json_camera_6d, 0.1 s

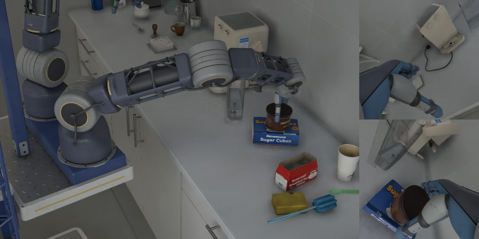R 308 -28 1809, -5 84 54, 18 -53 83, 81, tips 12 -11 103, 19 99 100, 3 101 104, -11 97 100. L -186 -393 2021, 0 84 54, -84 30 -46, 81, tips 13 10 103, 18 -89 104, 3 -89 105, -11 -90 102. Camera 1067, 0 -84 -54
{"right": {"position": [0.308, -0.028, 1.809], "rotation": [-0.982, -0.140, 0.125, 0.181, -0.528, 0.830], "gripper": 0.081, "thumb": [0.012, -0.011, 0.103], "index": [0.019, 0.099, 0.100], "middle": [0.003, 0.101, 0.104], "ring": [-0.011, 0.097, 0.100]}, "left": {"position": [-0.186, -0.393, 2.021], "rotation": [0.550, 0.454, -0.701, -0.835, 0.295, -0.464], "gripper": 0.081, "thumb": [0.013, 0.010, 0.103], "index": [0.018, -0.089, 0.104], "middle": [0.003, -0.089, 0.105], "ring": [-0.011, -0.090, 0.102]}}

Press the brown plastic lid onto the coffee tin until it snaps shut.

{"right": {"position": [0.309, -0.029, 1.809], "rotation": [-0.982, -0.140, 0.125, 0.181, -0.528, 0.830], "gripper": 0.081, "thumb": [0.012, -0.011, 0.103], "index": [0.019, 0.099, 0.100], "middle": [0.003, 0.101, 0.104], "ring": [-0.011, 0.098, 0.100]}, "left": {"position": [-0.186, -0.393, 2.021], "rotation": [0.550, 0.454, -0.701, -0.835, 0.296, -0.464], "gripper": 0.081, "thumb": [0.013, 0.010, 0.103], "index": [0.018, -0.089, 0.104], "middle": [0.003, -0.089, 0.105], "ring": [-0.011, -0.090, 0.102]}}
